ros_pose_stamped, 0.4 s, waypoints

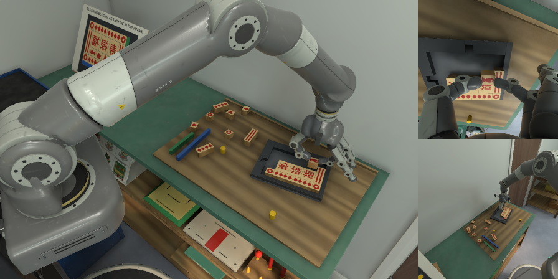R 742 -45 70, 3 -4 -100, 57 -82 5, 22, tips 0 -24 158, 30 108 169, 0 21 160, -30 116 165. Camera 124 -485 805, 36 64 -68, 87 -49 0
pose: {position: {x: 0.7420, y: -0.0446, z: 0.0701}, orientation: {x: 0.955, y: 0.297, z: 0.007, w: 0.022}}
gripper: {position: 0.0219}
thumb: {thumb_x: 0.0000, thumb_y: -0.0243, thumb_z: 0.1579}
index: {index_x: 0.0303, index_y: 0.1076, index_z: 0.1694}
middle: {middle_x: 0.0000, middle_y: 0.0209, middle_z: 0.1602}
ring: {ring_x: -0.0303, ring_y: 0.1157, ring_z: 0.1648}

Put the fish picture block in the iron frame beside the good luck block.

pose: {position: {x: 0.7419, y: -0.0444, z: 0.0477}, orientation: {x: 0.954, y: 0.298, z: 0.007, w: 0.022}}
gripper: {position: 0.0072}
thumb: {thumb_x: 0.0000, thumb_y: -0.0230, thumb_z: 0.1572}
index: {index_x: 0.0303, index_y: 0.1077, index_z: 0.1693}
middle: {middle_x: 0.0000, middle_y: 0.0172, middle_z: 0.1591}
ring: {ring_x: -0.0303, ring_y: 0.1159, ring_z: 0.1647}
